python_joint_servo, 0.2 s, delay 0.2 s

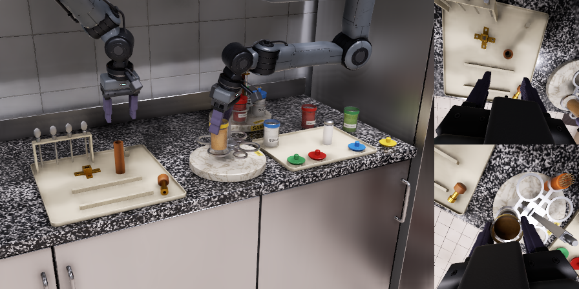R joints 10 11 -86 106 -1 -86 48, 167 114 997, 20 16 -97, 64 -76 0, 53. L joints 12 88 -63 130 -35 -37 112, 252 375 1041, 21 0 -98, 0 -100 0, 59. Torso joints 682. Base. Camera -1056 720 1522, 83 -41 -39, -44 -90 1
right.servo_j([0.176, 0.195, -1.494, 1.858, -0.023, -1.499, 0.833])
right.gripper.move(0.053)
left.servo_j([0.214, 1.532, -1.094, 2.264, -0.615, -0.637, 1.948])
left.gripper.move(0.059)
torso.move(0.682)
base.move(0.000, 0.000, 0.000)

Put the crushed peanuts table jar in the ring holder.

right.servo_j([0.166, 0.199, -1.485, 1.844, -0.025, -1.475, 0.827])
right.gripper.move(0.043)
